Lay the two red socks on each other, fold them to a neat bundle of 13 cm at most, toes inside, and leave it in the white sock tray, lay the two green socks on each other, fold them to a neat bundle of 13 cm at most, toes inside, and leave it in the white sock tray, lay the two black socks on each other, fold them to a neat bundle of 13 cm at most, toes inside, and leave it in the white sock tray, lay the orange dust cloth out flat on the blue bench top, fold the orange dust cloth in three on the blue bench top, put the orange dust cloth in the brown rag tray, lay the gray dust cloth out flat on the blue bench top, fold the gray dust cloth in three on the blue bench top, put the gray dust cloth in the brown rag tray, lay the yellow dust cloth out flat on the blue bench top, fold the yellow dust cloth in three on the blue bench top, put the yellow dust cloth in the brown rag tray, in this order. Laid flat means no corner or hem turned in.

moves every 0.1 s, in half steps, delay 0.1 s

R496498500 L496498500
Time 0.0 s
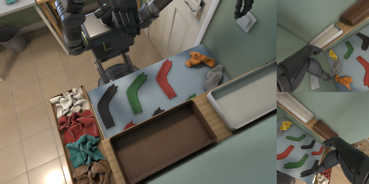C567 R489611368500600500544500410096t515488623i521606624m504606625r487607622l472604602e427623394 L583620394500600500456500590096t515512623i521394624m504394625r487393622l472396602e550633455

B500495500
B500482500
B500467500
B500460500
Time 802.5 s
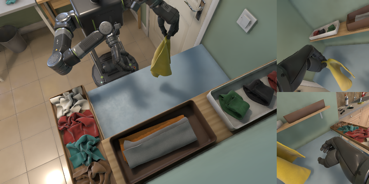C567 R485694375578557474468500405026t515527624i521568625m504568625r488568621l473570610e391688376 L528646381511598484412518545000t515462625i521448626m504450625r487453622l472451609e525646462

hold
hold
hold
hold
hold
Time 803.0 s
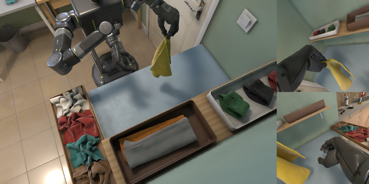C567 R485694375578557474468500405026t515527624i521568625m504568625r488568621l473570610e391688376 L528646381511598484412518545000t515462625i521448626m504450625r487453622l472451609e525646462

hold
hold
hold
hold
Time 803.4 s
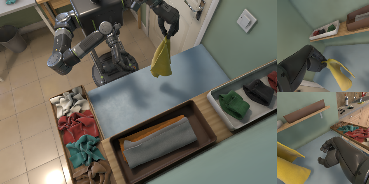C567 R485694375578557474468500405026t515527624i521568625m504568625r488568621l473570610e391688376 L528646381511598484412518545000t515462625i521448626m504450625r487453622l472451609e525646462

hold
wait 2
R508500501e506492503
R518500498500502500500e512484503
R528500497500504500500e519474506
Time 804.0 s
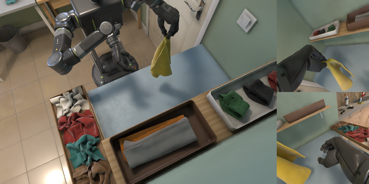C567 R487694375577557473467500406026t515527624i521568625m504568625r488568621l473570610e392687376 L528646381511598484412518545000t515462625i521448626m504450625r487453622l472451609e525646462

R535500496500504500500e523468509
R537500494498504500500e531464513
R537500494500504500500e531476511
R535500494500504500500
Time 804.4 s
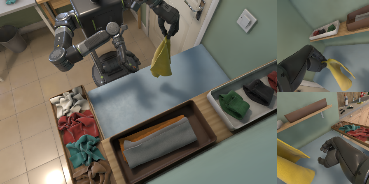C567 R493695373577557471465500406026t515527624i521568625m504568625r488568621l473570610e396682378 L528646381511598484412518545000t515462625i521448626m504450625r487453622l472451609e525646462

R533500493500504500500
R529502493
R527500495
R525500495
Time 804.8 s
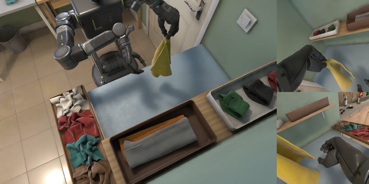C567 R501695371576558470463500407026t515527624i521568625m504568625r488568621l473570610e403680380 L528646381511598484412517545000t515462625i521448626m504450625r487453622l472451609e526646462

R523500494
R523500494
R521500494
R521500494
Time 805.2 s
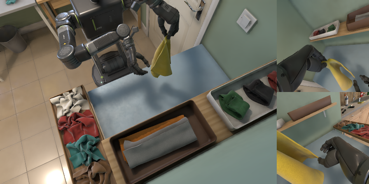C567 R505696370576558470463500407026t515527624i521568625m504567625r488568621l473570610e406681381 L528646381511598484412518545000t515462625i521448626m504450625r487453622l472451609e526646462

R519502494
R519502496
R517500496
R517500496
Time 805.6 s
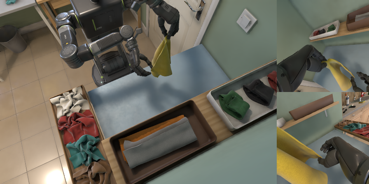C567 R510696369576558470463500407026t515527624i521568625m504568625r488568621l473570610e409681382 L528646381511598484412517545000t515462625i521448626m504450625r487453622l472451609e526646462

R515500496
R511500495
R508498497
R506498499
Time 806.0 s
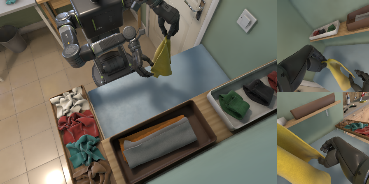C567 R513697368576558470463500407026t515527624i521568625m504568625r488568621l473570610e412681383 L528646382511598484412517545000t515462625i521448626m504450625r487453622l472451609e526646462

R504498498
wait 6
R496496502
hold
hold
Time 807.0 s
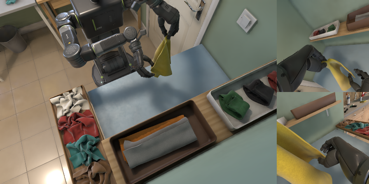C567 R514697367576558470463500407026t515527624i521568625m504568625r488568621l473570610e413681383 L528646382511598484412517545000t515462625i521448626m504450625r487453622l472451609e526646462

R498498502
hold
Rt500503500i500496500m500495500r500496500l500495500
hold
R500498504t500503500i500496500m500495500r500496500l500495500
Rt500503500i500496500m500495500r500496500l500494500
R500498504t500503500i500496500m500495500r500496500l500494500
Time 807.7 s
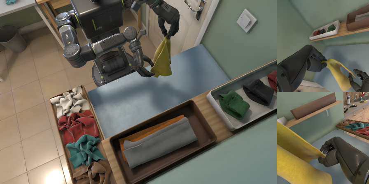C567 R514697367576558470463500407019t515530624i521564625m504563625r488564621l472566610e413681383 L528646381511598484412517545000t515462625i521448626m504450625r487453622l472451609e526646462

R498498504i500496500m500495500r500496500l500494500
R498496504t500503500i500495500m500495500r500496500l500494500
R498496504t500503500i500495500m500495500r500496500l500494500
R498496504t500503500i500495500m500495500r500496500l500494499
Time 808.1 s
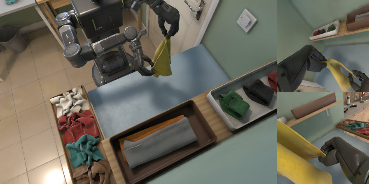C567 R514697368576558470463500407010t515533624i521559625m504557625r488559621l472558610e413681383 L528646382511598484412517545000t515462625i521448626m504450625r487453622l472451609e526646462

R498498504t500503500i500495500m500495500r500495500l501494499
R500498504t499504500i500495500m500495500r500495500l501494500
R500498504i500495500m500495500r500495500
R498498504t500505500i500494499m500495500r500495500l500498500
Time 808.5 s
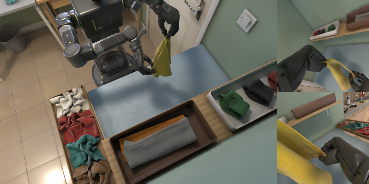C567 R514697368576558470463500407001t515536624i521553626m504550626r488553622l472550609e414681383 L528646382511598484412517545000t515462625i521448626m504450625r487453622l472451609e526646462

Rt500506500i500494498r500495500
Rt500504499i500497499m500498499
Rt501515495i499491497m501494497
Rt502526490i498485494m501492495
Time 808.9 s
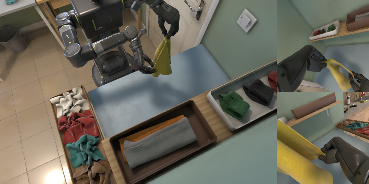C567 R514697369576558470463500407000t515536625i522551626m504549627r488547622l472549609e414681383 L528646382511598484412517545000t515462625i521448626m504450625r487453622l472451609e526646462

Rt503533484i497481491m501490494
Rt503533485m501490494
Ri494484492
Ri496482492
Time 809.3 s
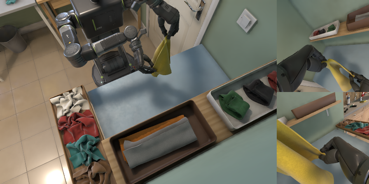C567 R514697369576558470463500407000t515539625i523549625m502547625r488547622l472549609e414681383 L528646382511598484412517545000t515462625i521448626m504450625r487453622l472451609e526646462

hold
hold
hold
hold
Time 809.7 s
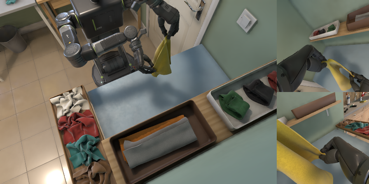C567 R514697369576558470463500407000t515539625i522549625m502547625r488547622l472549609e414681383 L528646382511598484412517545000t515462625i521448626m504450625r487453622l472451609e526646462

hold
hold
hold
hold
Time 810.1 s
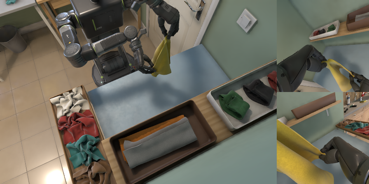C567 R514697369576558470463500407000t515539625i522549625m502547625r488547622l472549609e414681383 L528646382511598484412517545000t515462625i521448626m504450625r487453622l472451609e526646462

hold
R488494501502496502500 L496502504500504502500
R476488499501490506500 L496506504500508504500
R460482498503482510500 L493514505499512506500
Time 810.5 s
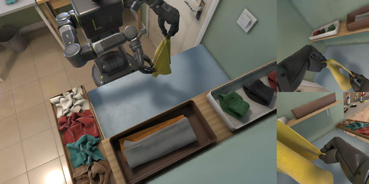C567 R514697369576558470464500407000t515539625i522549625m502547625r488547622l472549609e413681383 L528646382511598484413517546000t515462625i521448626m504450625r487453622l472451609e526646462

R452480499505476513500 L489518505499516506500
R448478498504474515500 L489520507497516506500e528514517
R448478498502476514500 L489520507499516506500
R450478499502476516500 L489520509499518506500
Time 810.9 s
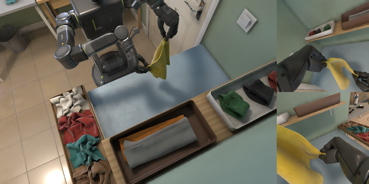C567 R505694369574565483477500403000t515539625i522549625m502547625r488547622l472549609e402679380 L526650382505598482417514554000t515462625i521448626m504450625r487453622l472451609e531649464

R450478499502476518500 L487522509501518506500
R450478497502476518500 L487522509501516506500
R450478497502478518500 L487522509502516504500
R450478497502478518500 L485522510504516504500
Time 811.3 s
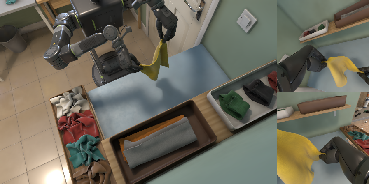C567 R494690368567574497495500400000t515539625i522549625m502547625r488547622l472549609e388676378 L524655384499598482424510564000t515462625i521448626m504450625r487453622l472451609e537653467

R452478497500478520500 L483522510504516504500
R452476495498478520500 L483522510504516504500
R454478495498478520500 L485522510504516502500
R454478495498478522500 L483522512504516502500
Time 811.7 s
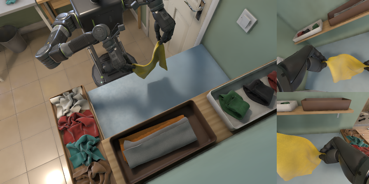C567 R484686368556583506510500401000t515539625i522549625m502547625r488547622l472549609e380674378 L521660385494599485431507572000t515462625i521448626m504450625r487453622l472451609e541657469

R454478499496480522500 L480524514504514502500
R454478501496480522500 L480524516502514502500
R453478503496480522500 L478524516502514502500
R453476505494480521500 L478526518504516502500
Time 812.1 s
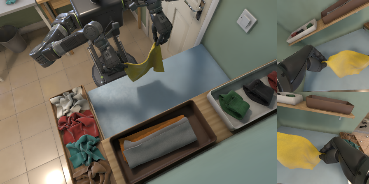C567 R476683367544589510523500403000t515539625i522550625m502547625r488547622l472549609e377672379 L518664388492599487438505578000t515462625i521448626m504450625r487453622l472451609e543659470

R455478509494482521500 L476526522504516502500
R454480515491482523500 L473526527504514502500
R456480519491484523500 L473526531504514502500e516512518
R457482522492484521500 L470524533504514502500
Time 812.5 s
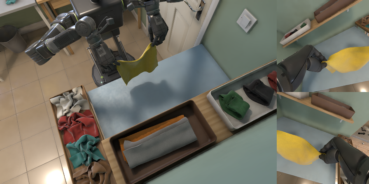C567 R466679369528595511535500406000t515539624i522550625m502547625r488547622l472549609e373669380 L513670392490599490446503584000t515462625i521448626m504450625r487453622l472451609e546663471

R462484520492486517500 L473522531502512502500
R470488517494488515500 L477518526502508502500
R479490512495492512500 L484512518502506502500
R487492509 L491506511
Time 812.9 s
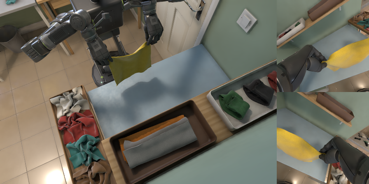C567 R458677372514599507545500411000t515539624i522550625m502547625r488547622l472549609e370665382 L507675398488599493453500588000t515462625i521448626m504450625r487453622l472451609e549665475

hold
hold
hold
hold
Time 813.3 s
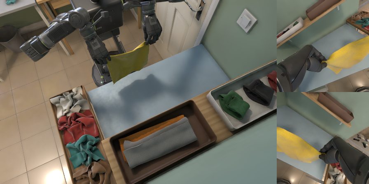C567 R457676373513599506546500411000t515540624i522550625m502547625r488547622l472549609e370665383 L507676399487599494454500589000t515462625i521448626m504450625r487453622l472451609e549666475

R500498502
R502500502
hold
hold
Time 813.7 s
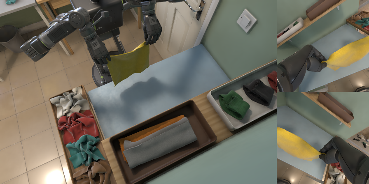C567 R457676373513599506546500411000t515540624i522550625m502547625r488547622l472549609e370665382 L507676399487599494454500589000t515462625i521448626m504450625r487453622l472451609e549666475

hold
hold
hold
hold
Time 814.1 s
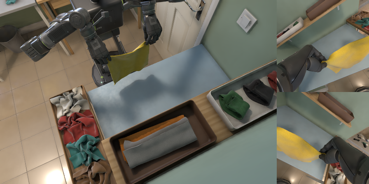C567 R457676373513599506546500411000t515540624i522550625m502547625r488547622l472549609e370665382 L507676399487599494454500589000t515462625i521448626m504450625r487453622l472451609e549666475

hold
hold
hold
hold
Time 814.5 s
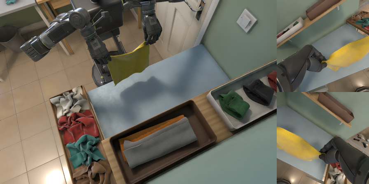C567 R457676373513599506546500411000t515540624i522550625m502547625r488547622l472549609e370665382 L507676399487599494454500589000t515462625i521448626m504450625r487453622l472451609e549666475

hold
hold
hold
hold
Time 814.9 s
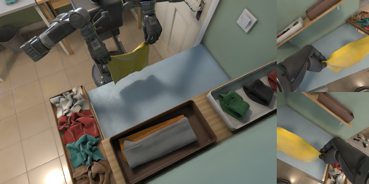C567 R457676373513599506546500411000t515540624i522550625m502547625r488547622l472549609e370665382 L507676399487599494454500589000t515462625i521448626m504450625r487453622l472451609e549666475

hold
hold
hold
R495498508 L497498510500500498500
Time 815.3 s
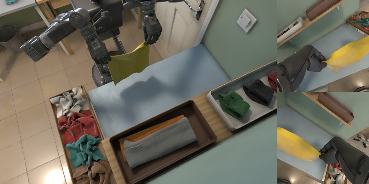C567 R457676373513599506545500411000t515540624i522550625m502547625r488547622l472549609e370665382 L507676399487599494454500589000t515462625i521448626m504450625r487453622l472451609e549666475

R490498515500500502500 L492498517
R485496525498500504500 L489498527500500496500
R483496528 L487498531
R483498530498500502500 L486498533502500496500
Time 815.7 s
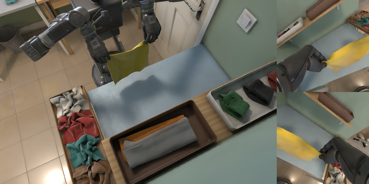C567 R456676375511599506545500411000t515540624i522550625m502547625r488547622l472549609e369665383 L506676401488599494454500589000t515462625i521448626m504450625r487453622l472451609e549665476

R483500530500500504500 L484498533
R483500530 L484500533502502498500
R482500532 L484500533
R482502532 L484502533
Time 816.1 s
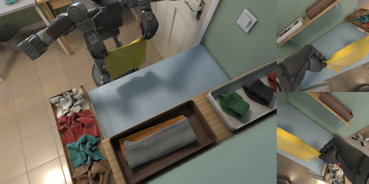C567 R452677381509599505545500411000t515540624i522550625m502547625r488547622l472549609e367664383 L503676407490599495454500589000t515462625i521448626m504450625r487453622l472451609e550664478

R482504534 L482504534
R482510534 L482510534
R480514536 L482514536
R480520536 L482520536e506500519
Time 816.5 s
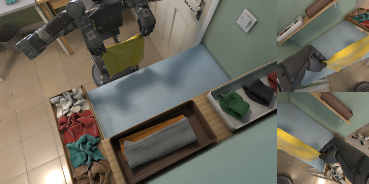C567 R449678388510599505545500411000t515540624i522550625m502547625r488547622l472549609e364664384 L499678415490599495455500589000t515462625i521448626m504450625r487453622l472451609e551665481

R482522534e483500504 L482522534
R485524531e486502502 L483526530
R487524527 L485524527
R490526519 L490526519
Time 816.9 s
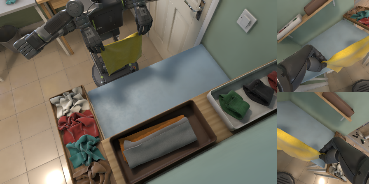C567 R446682394509599505545500411000t515540624i522550625m502547625r488547622l472549609e362664385 L497682420490599495455500589000t515462625i521448626m504450625r487453622l472451609e552665483

R493526511 L495526512
R495528506 L497528508
R497530506 L497530506
R497532506 L496532504
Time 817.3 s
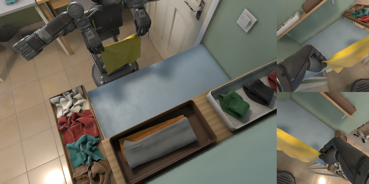C567 R444689396509599505545500411000t515540624i522550625m502547625r488547622l472549609e360667384 L495689423490599495455500589000t515462625i521448626m504450625r487453622l472451609e554668484

R497532506 L498532504
R498534504 L498534504
R498534504 L497534506
R498534504 L497534506
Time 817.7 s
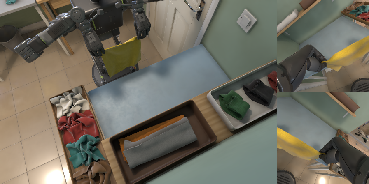C567 R444696397509599505545500411000t515540624i522550625m502547625r488547622l472549609e360670383 L495696423490599495455500589000t515462625i521448626m504450625r487453622l472451609e555671484

R498532504 L498532504
R498530504 L498530502
R500528500 L500528500
R503526494 L503526494
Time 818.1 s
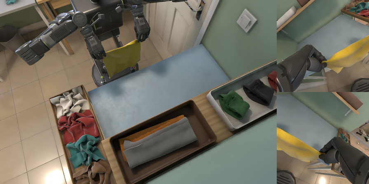C567 R444703397509599505545500411000t515540624i522550625m502547625r488547622l472549609e359673382 L495703423490599495455500589000t515462625i521448626m504450625r487453622l472451609e556674484

R507526487 L507524487
R513524475 L513524477
R516522467e501514494 L518522468
R518520460498500500500e502516496 L520522460
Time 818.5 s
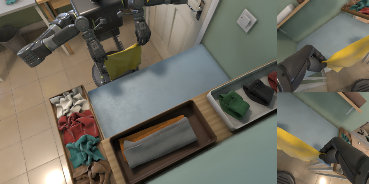C567 R446708393509599505545501411000t515540624i522550625m502547625r488547622l472549609e360677380 L497708420490599495455500589000t515462625i521448626m504450625r487453622l472451609e557678483

R523520454e505516494 L523520454e501514492
R525522450 L523522450
R528518449 L526518446
R526522448 L528522449
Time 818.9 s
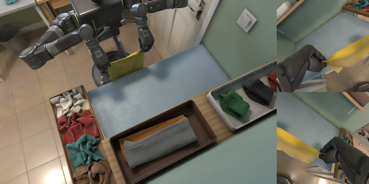C567 R450712385509599505546500411000t515540624i522550625m502547625r488547622l472549609e361679380 L501712411490599496455499589000t515462625i521448626m504450625r487453622l472451609e557680482

R526520446 L528520447
R526522448 L525520450
R523520454 L523520454
R523520456 L523520456
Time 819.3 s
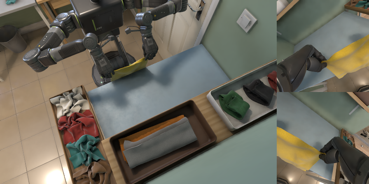C567 R456717374509599505546500411000t515540624i522550625m502547625r488547622l472549609e363683378 L506717401490599496455499589000t515462625i521448626m504450625r487453622l472451609e557684479

R523520456 L521520456
R523520458 L521520456e494506483
R521520456 L523520458
R521520456 L523520456
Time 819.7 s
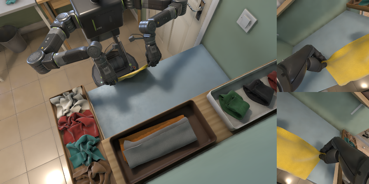C567 R460721365509599505546500411000t515540624i522550625m502547625r488547622l472549609e366686377 L511721391490599496455499589000t515462625i521448626m504450625r487453622l472451609e556687475

R523522456 L523522456
R523520454 L523520456
R523520454 L523520454
R523520454 L523520454
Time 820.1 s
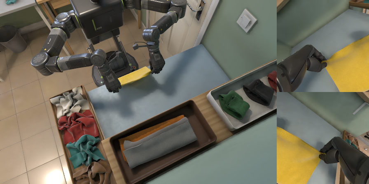C567 R466726355509599505546500411000t515540624i522550625m502547625r488547622l472549609e371690376 L516726381490599496455499589000t515462625i521448626m504450625r487453622l472451609e554690470

R523520454 L523520454
R521518458 L521518458
R518516462 L520514462
R515512469 L515510469
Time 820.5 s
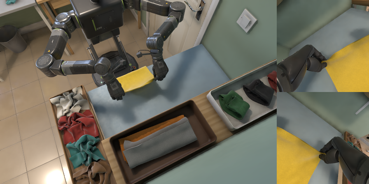C567 R470731345509599505546500411000t515540624i522550625m502547625r488547622l472549609e376692375 L521730372490599496455499589000t515462625i521448626m504450625r487453622l472451609e552692466

R510508479 L510508479
R505502490 L505504488
hold
hold
